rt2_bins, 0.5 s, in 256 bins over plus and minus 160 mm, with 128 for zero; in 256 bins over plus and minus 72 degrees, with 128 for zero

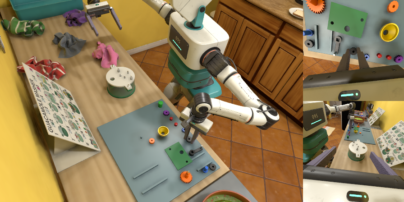R 464 -215 242, -16 89 -43, 98 17 0, 128. L 282 447 29, 0 0 -100, 49 -87 0, 25. Base. Camera 696 851 893, -29 -59 -75, -92 39 6

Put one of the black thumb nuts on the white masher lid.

0 128 128 128 128 128 128 0 151 82 181 128 128 197 255 128 128 128
